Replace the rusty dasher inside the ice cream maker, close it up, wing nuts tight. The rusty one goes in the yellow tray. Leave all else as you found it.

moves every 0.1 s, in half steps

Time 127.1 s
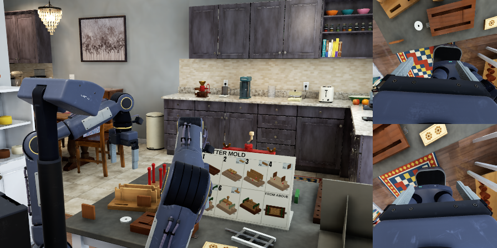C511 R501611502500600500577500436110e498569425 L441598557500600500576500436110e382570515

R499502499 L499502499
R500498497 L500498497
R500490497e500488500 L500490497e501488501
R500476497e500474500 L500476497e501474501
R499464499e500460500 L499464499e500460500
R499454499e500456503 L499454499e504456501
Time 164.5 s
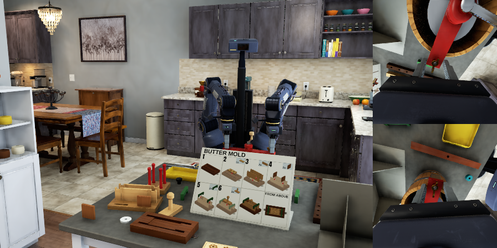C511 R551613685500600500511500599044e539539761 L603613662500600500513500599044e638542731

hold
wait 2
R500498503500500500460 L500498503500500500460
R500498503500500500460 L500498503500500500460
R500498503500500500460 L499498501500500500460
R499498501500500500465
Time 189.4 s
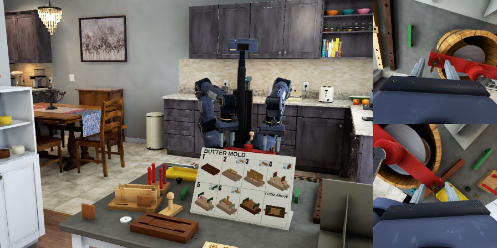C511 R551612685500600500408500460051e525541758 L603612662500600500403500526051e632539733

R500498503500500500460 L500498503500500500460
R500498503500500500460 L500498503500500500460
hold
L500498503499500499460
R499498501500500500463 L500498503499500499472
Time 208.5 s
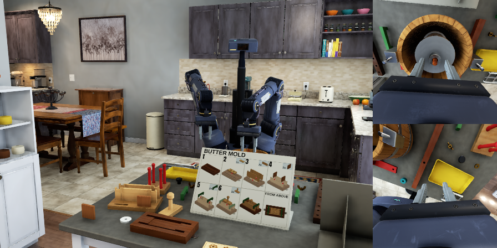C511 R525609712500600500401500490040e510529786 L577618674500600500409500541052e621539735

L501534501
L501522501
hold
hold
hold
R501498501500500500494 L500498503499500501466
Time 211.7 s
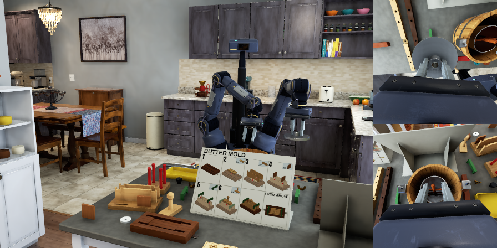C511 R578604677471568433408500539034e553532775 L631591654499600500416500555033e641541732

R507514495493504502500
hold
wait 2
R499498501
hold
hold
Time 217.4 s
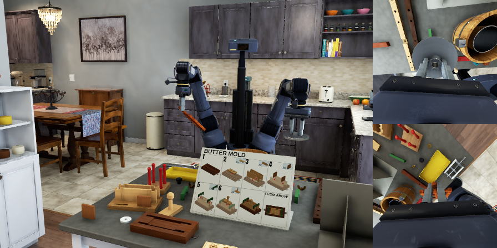C511 R490572729499600499469500595011e510525805 L630590654500600500416500555033e641541732

R428564551508534467500
R452592535505536467500
R480612519504534469500
R496622507503530470500
R507624501500528470500
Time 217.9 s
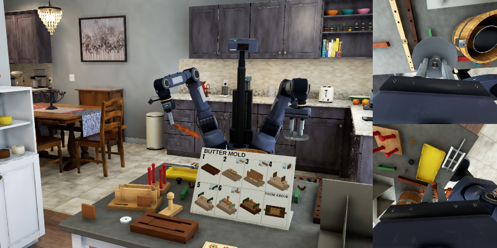C511 R479596737528596500499500600011e506527802 L630590654500600500416500555033e641541732

R508622500499528472500
R508624500497528470500
R506620497496528472500
R506620497494528473500 L500498503
R506618497493528475500
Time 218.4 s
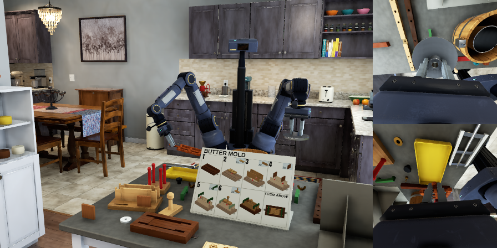C511 R481628736549586488524500597011e499533789 L630591654500600500416500555033e641541732

R506614497492526474500
R503602497492522476500
R503574497493516483500
R503544500495510490500
R504518501497506494500
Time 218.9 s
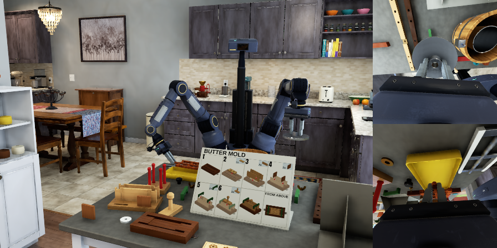C511 R482651735559576474541500591011e487545778 L630590654500600500416500555033e641541732

hold
R501498501499500499500
hold
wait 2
R501496501499500499500
R489502506
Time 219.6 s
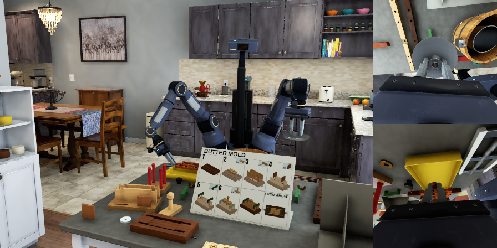C511 R482652735560575473542500591011e486545778 L630590654500600500416500555033e641541732

R467510516499498499500
R449518524
R441522527
R442524529
R446528527500498500500
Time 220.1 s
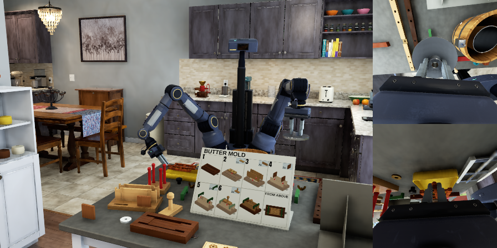C511 R470656740561575473541500591011e480552777 L630590654500600500416500555033e641541732

R460534521
R478540512
R493538505
R496536504
R497528503
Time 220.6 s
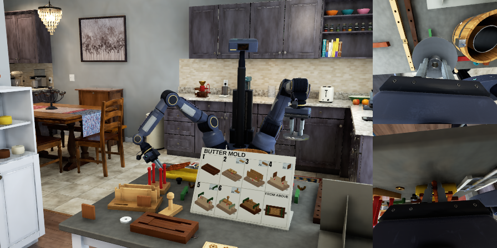C511 R464664743562574473540500592012e474560775 L630590654500600500416500555033e641541732

hold
hold
hold
hold
R503484503
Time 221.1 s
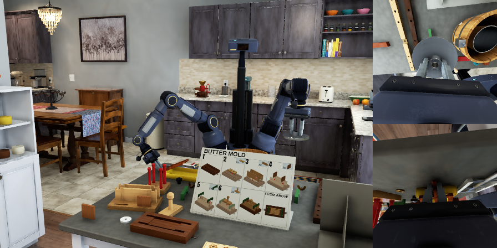C511 R464666743562574473540500592011e473561775 L630591654500600500416500555033e641541732

R504460501
R507440498
R510440498500500500500
R524454492503500511500
R542466484510500525500
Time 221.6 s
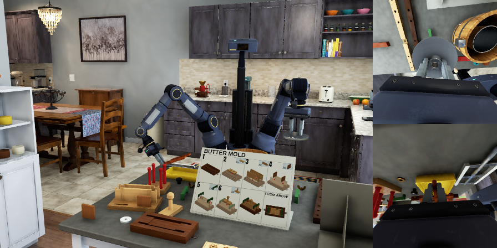C511 R467654742556579475540500592011e480551778 L630590654500600500416500555033e641541732

R560482476516500533500e579436496
R565494473516500536500
R561508474516500536500
R550518480514500532500
R533532487508500518500
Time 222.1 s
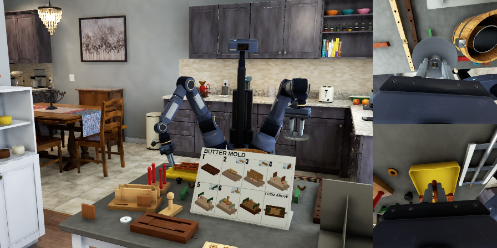C511 R481656735529595488540500591011e499538776 L630590654500600500416500555033e641541732

R517542493
R506546500
R500540503
R501528501
R501520501
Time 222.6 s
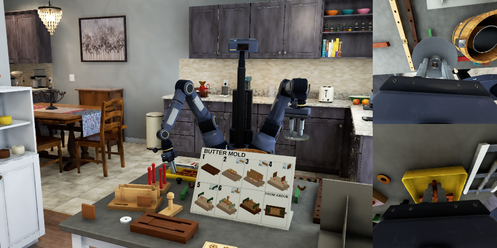C511 R482666735528595488540500591011e497543770 L630590654500600500416500555033e641541732

R501510501500500500500
hold
hold
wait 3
R503496500
hold
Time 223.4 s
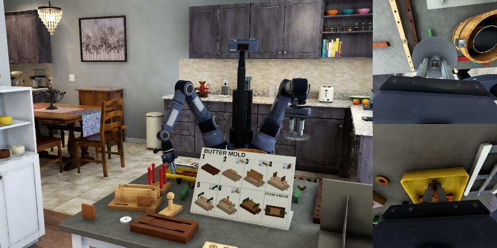C511 R482667735528595488540500592011e496544769 L630590654500600500416500555033e641541732

hold
hold
hold
R501502501
R501506501
R500506503
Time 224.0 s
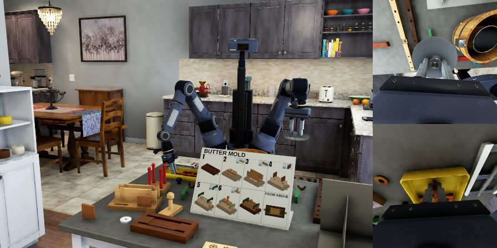C511 R483667735528595488540500591011e496544769 L630590654500600500416500555033e641541732

R501498501
hold
hold
R500498503
hold
hold
R501498501500500500519
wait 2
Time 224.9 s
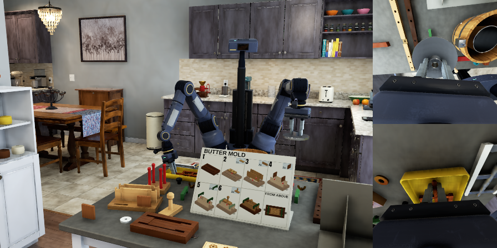C511 R483667735527595488540500592011e496544769 L630590654500600500416500555033e641541732

hold
hold
R499500501
R499498501
R501478501
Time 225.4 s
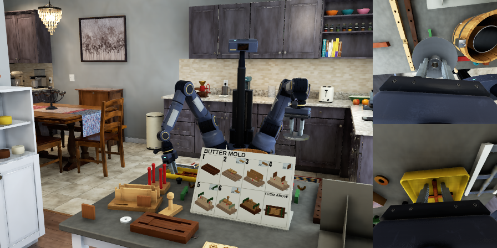C511 R482667735528595488540500592030e496544769 L630590654500600500416500555033e641541732

R500452503
R497434521497500497500
R490432547497500494500
R484448574493500483500
R481472593490500475500
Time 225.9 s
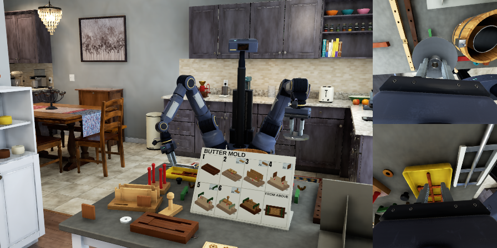C511 R481653743532594485540500592030e498536782 L630590654500600500416500555033e641541732

R477488606487502470500
R479492605487502470500
R478494602487500472500
R480496597489500474500
R486498576492500482500
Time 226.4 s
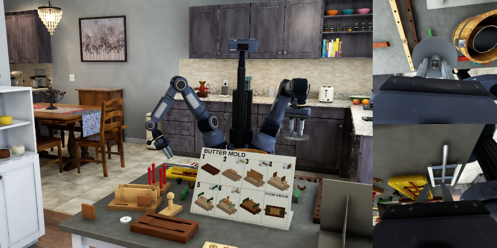C511 R475651768554580475541500591030e487540792 L630590654500600500416500555033e641541732

R490500553495500488500
R496500529
R499500510500500497500
hold
R501498501
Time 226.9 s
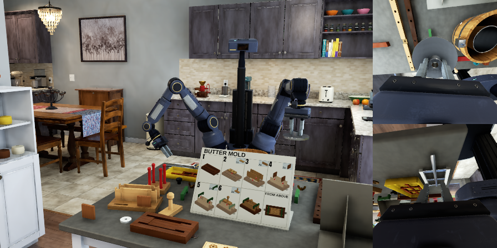C511 R474651776559576473542500591030e483542793 L630591654500600500416500555033e641541732

hold
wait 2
R501524501
R503546503500498500500
R504556501
R501552501
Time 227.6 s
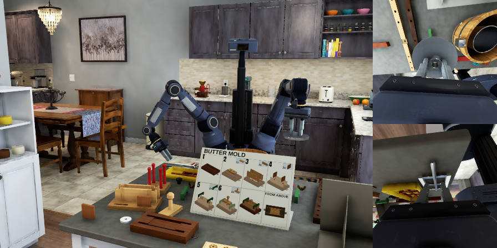C511 R474657776559576474541500591030e479547790 L630590654500600500416500555033e641541732

R501544501
R500538503
R501520501
hold
R501498501
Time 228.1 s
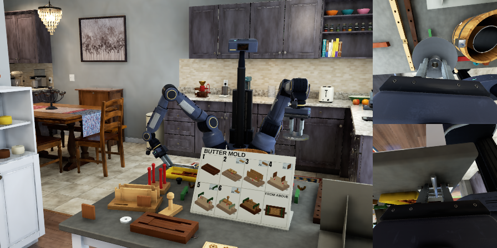C511 R474667776559576474541500591030e474552787 L630590654500600500416500555033e641541732

hold
hold
R501504501
R501508501
R501510501
R501498501
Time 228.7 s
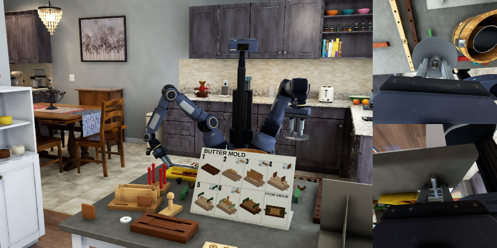C511 R474667776559576474541500591030e474553787 L630590654500600500416500555033e641541732

hold
hold
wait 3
R499500501500500500470
hold
hold
